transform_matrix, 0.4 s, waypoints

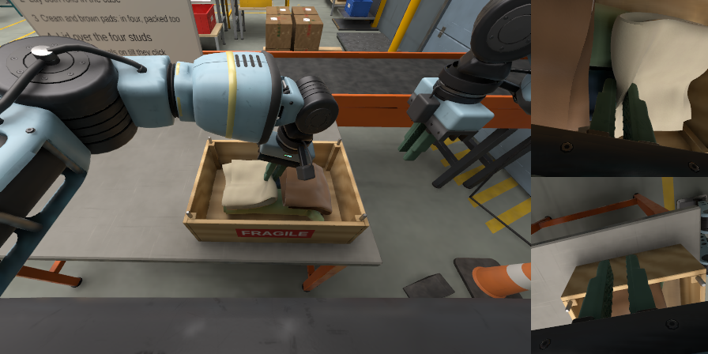R 472 -291 204, -1 0 -100, -100 2 1, 15. L 486 -13 100, 1 31 -95, 1 95 31, 9. Base. Head 0 53. Camera 196 0 480, 60 0 -80, 0 -100 0
right matrix: -0.017 -1.000 -0.012 0.472 -1.000 0.017 -0.001 -0.291 0.002 0.012 -1.000 0.204; gripper: 0.015
left matrix: -1.000 0.011 0.015 0.486 0.015 0.952 0.305 -0.013 -0.011 0.305 -0.952 0.100; gripper: 0.009
base: 0.000 0.000 0.000
head: 0.001 0.925

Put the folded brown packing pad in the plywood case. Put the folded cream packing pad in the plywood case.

right matrix: -0.019 -1.000 -0.012 0.472 -1.000 0.019 -0.001 -0.291 0.001 0.012 -1.000 0.204
left matrix: -1.000 0.010 0.015 0.486 0.015 0.952 0.307 -0.012 -0.011 0.307 -0.952 0.103; gripper: 0.030
